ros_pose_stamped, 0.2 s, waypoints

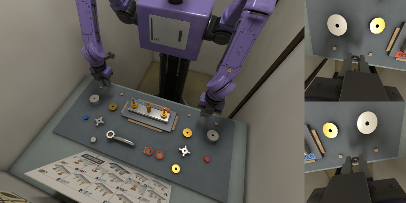R 402 -240 109, 0 -1 -100, 2 -100 1, 20. L 387 285 109, 0 1 -100, 2 -100 -1, 20. Base. Camera 798 199 744, -50 -22 -83, -38 92 -2
right_pose: {position: {x: 0.4017, y: -0.2403, z: 0.1088}, orientation: {x: 1.000, y: 0.011, z: 0.000, w: 0.004}}
right_gripper: {position: 0.0199}
left_pose: {position: {x: 0.3873, y: 0.2848, z: 0.1088}, orientation: {x: -1.000, y: -0.010, z: -0.001, w: 0.005}}
left_gripper: {position: 0.0200}
base: {forward: 0.0000, left: 0.0000, turn_left: 0.000}

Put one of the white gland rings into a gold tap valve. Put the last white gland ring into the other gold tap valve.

right_pose: {position: {x: 0.4169, y: -0.1771, z: 0.1337}, orientation: {x: 1.000, y: 0.011, z: 0.000, w: 0.000}}
right_gripper: {position: 0.0147}
left_pose: {position: {x: 0.4062, y: 0.2223, z: 0.1336}, orientation: {x: -1.000, y: -0.009, z: 0.000, w: 0.001}}
left_gripper: {position: 0.0147}
